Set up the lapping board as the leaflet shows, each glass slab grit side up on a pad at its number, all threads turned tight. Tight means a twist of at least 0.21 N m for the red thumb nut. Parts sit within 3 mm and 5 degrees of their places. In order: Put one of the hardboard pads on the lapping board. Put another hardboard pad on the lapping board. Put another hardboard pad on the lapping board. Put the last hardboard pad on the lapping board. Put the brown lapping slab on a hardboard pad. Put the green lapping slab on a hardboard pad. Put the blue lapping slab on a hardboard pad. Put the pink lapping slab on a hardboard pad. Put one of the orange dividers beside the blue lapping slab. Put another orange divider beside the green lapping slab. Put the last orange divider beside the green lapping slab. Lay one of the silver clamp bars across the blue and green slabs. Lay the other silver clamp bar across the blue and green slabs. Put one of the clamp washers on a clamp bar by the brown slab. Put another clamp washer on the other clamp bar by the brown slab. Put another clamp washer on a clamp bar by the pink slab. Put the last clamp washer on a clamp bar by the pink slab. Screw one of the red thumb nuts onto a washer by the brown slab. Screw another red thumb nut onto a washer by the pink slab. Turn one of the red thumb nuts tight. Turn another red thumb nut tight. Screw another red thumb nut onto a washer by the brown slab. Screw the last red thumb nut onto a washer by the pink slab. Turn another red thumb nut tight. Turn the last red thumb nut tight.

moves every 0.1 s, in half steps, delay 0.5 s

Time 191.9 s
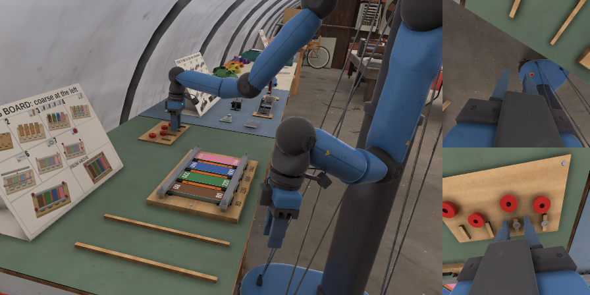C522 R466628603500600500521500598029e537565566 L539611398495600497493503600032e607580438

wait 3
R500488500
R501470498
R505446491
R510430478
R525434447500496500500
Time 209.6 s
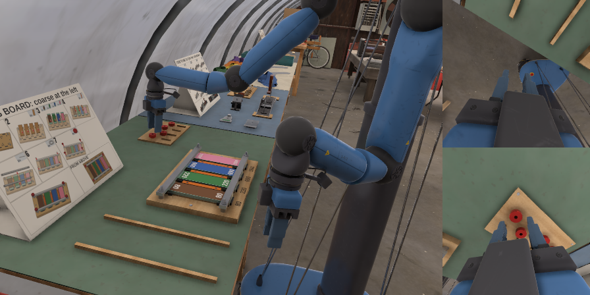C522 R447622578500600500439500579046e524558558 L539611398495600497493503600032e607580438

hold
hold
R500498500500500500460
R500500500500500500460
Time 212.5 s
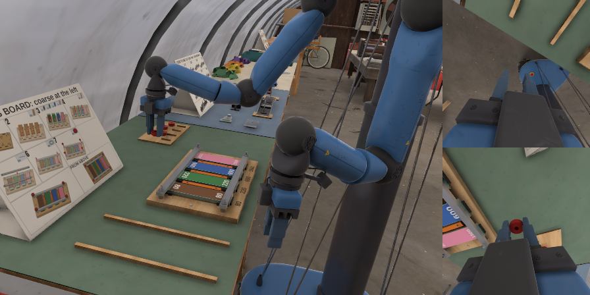C522 R457609527500600500405500532029e535567537 L539611398495600497493503600032e607580438

R526500379498460499500
R526498379498460499500
R527498382498460499500
R525498393497464501500
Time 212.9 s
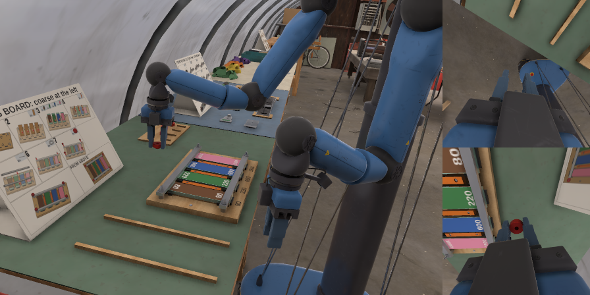C522 R463610501500600501400500501029e537567527 L539611398495600497493503600032e607580438

R522500407499468502500
R515510435500478500500
R508520465498490499500
R502522488498496499500
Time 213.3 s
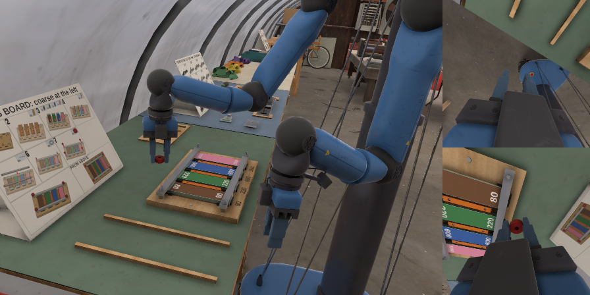C522 R469610474500600501405501470029e536563516 L539611398495600497493503600032e607580438

R501518498
R499514502
R502512501
R500506500
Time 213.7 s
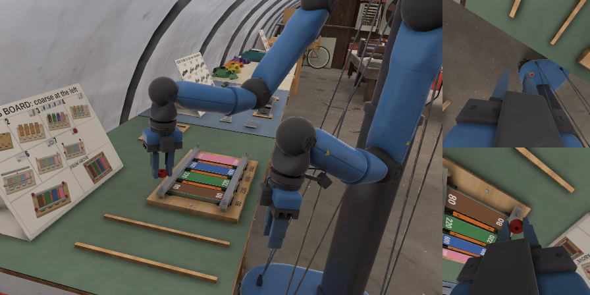C522 R473612459500600500411501455029e535559508 L540611398495600497493503600032e607580438

hold
hold
hold
hold
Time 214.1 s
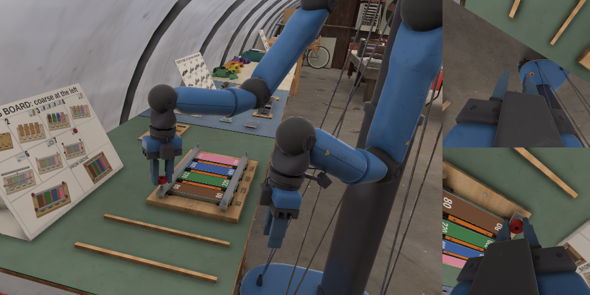C522 R473615459501600500411501454029e535559508 L539611398495600497493503600032e607580438

R502502501
R500504500
R500506500
R500508500499500502500
R500508500
R500508500
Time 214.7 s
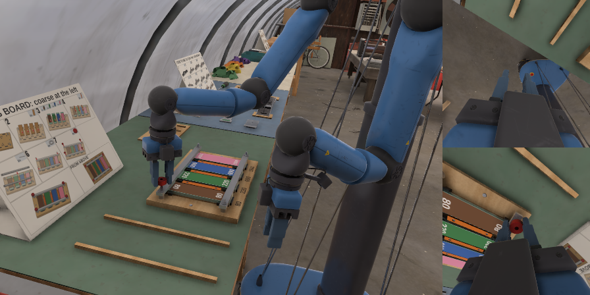C522 R473616459501600500411501454029e535559508 L539611398495600497493503600032e607580438

R500506500
R500504500
R500502500
hold
